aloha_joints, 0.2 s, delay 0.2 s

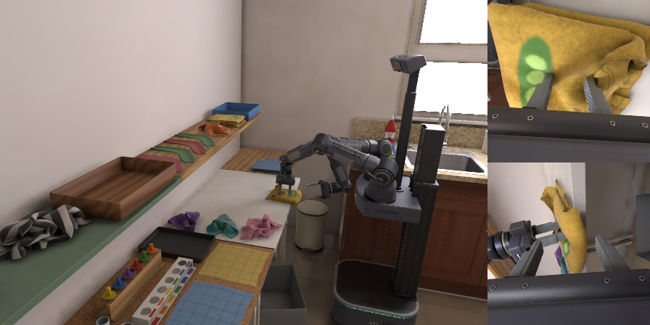R joints -31 92 -20 126 18 -102 -75, 446 -76 775, 95 19 -23, -24 2 -97, 75. L joints -13 77 12 58 -34 56 -53, 587 -20 764, 0 -5 -100, 100 -2 0, 45. Torso joints 506. Base. Camera 259 1991 1670, 27 -91 -33, -96 -29 1
[-0.224, 1.341, 0.205, 1.004, -0.598, 0.980, -0.925, 0.41, -0.544, 1.610, -0.356, 2.193, 0.310, -1.778, -1.309, 0.68, 0.506, 0.000, 0.000, 0.000]

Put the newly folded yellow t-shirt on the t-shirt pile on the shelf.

[-0.223, 1.343, 0.204, 1.004, -0.598, 0.977, -0.925, 0.41, -0.522, 1.668, -0.363, 2.108, 0.304, -1.752, -1.312, 0.68, 0.505, 0.000, 0.000, 0.000]
